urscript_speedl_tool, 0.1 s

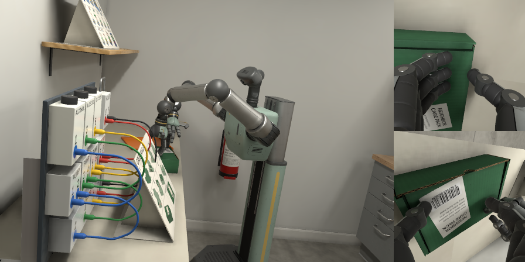R -85 487 1862, 2 82 -58, 25 -56 -79, 73, tips 0 -47 145, 23 102 129, 0 43 147, -23 101 130. L -155 508 1714, -14 99 -4, -96 -14 -25, 20, tips 0 20 145, 23 -18 147, 0 -18 147, -23 -18 147. Base. Camera 1451, 3 21 98, 99 -13 0

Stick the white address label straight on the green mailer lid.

speedl(in_tool([0.000, 0.000, 0.000, 0.00, 0.00, 0.00]), a=5) # right
rq_move(138) # right
set_thumb([0.000, 0.000, 0.000]) # right
set_index([0.000, 0.000, 0.000]) # right
set_middle([0.000, 0.000, 0.000]) # right
set_ring([0.000, 0.000, 0.000]) # right
speedl(in_tool([0.000, 0.000, 0.000, 0.00, 0.00, 0.00]), a=5) # left
rq_move(202) # left
set_thumb([0.000, 0.000, 0.000]) # left
set_index([0.000, 0.000, 0.000]) # left
set_middle([0.000, 0.000, 0.000]) # left
set_ring([0.000, 0.000, 0.000]) # left
set_base([0.000, 0.000, 0.00])
